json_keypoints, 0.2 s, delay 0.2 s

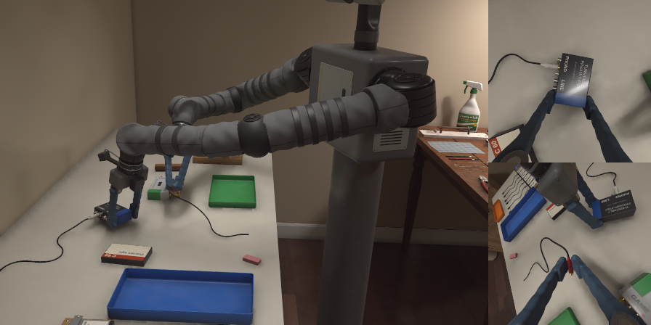R 524 -146 94, 26 59 -77, 61 -71 -34, 9. L 678 -109 33, 15 -21 -97, -83 -55 -1, 59. Camera 769 1151 652, -31 -88 -34, -95 33 3
{"right": {"points": [492.6, -216.6, 186.1, 515.0, -135.9, 99.0, 532.8, -156.6, 89.2]}, "left": {"points": [660.2, -83.5, 149.3, 645.1, -130.6, 33.1, 711.0, -86.9, 33.7]}}

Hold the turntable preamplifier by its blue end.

{"right": {"points": [535.0, -260.0, 177.0, 571.5, -170.3, 105.5, 583.1, -184.2, 96.8]}, "left": {"points": [656.9, -87.2, 177.8, 657.3, -125.0, 58.7, 719.9, -98.0, 70.5]}}
